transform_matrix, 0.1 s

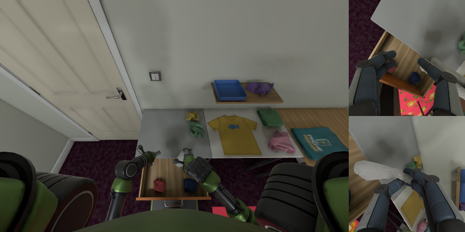R 329 -70 1045, 79 6 -61, 60 -23 77, 0, tips 0 1 143, 12 2 146, -12 -2 144. L 307 138 996, 32 -3 -95, 48 -85 20, 45, tips 0 32 145, 12 -30 147, -12 -30 148. Base. Head 0 55. Camera 102 0 1738, 57 0 -82, 0 -100 0
right matrix: 0.093 0.601 0.794 0.329 0.972 -0.229 0.059 -0.070 0.218 0.766 -0.605 1.045; gripper: 0.000; thumb: 0.000 0.001 0.143; index: 0.012 0.002 0.146; middle: -0.012 -0.002 0.144
left matrix: 0.815 0.483 0.321 0.307 0.520 -0.854 -0.035 0.138 0.257 0.195 -0.946 0.996; gripper: 0.045; thumb: 0.000 0.032 0.145; index: 0.012 -0.030 0.147; middle: -0.012 -0.030 0.148
base: 0.000 0.000 0.000
head: -0.002 0.959

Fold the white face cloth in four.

right matrix: 0.056 0.580 0.812 0.350 0.972 -0.218 0.088 -0.067 0.229 0.785 -0.576 1.060; thumb: 0.000 0.025 0.126; index: 0.012 -0.022 0.132; middle: -0.012 -0.021 0.132
left matrix: 0.851 0.329 0.410 0.318 0.393 -0.916 -0.082 0.130 0.349 0.231 -0.908 0.989; gripper: 0.043; thumb: 0.000 0.031 0.145; middle: -0.012 -0.029 0.147
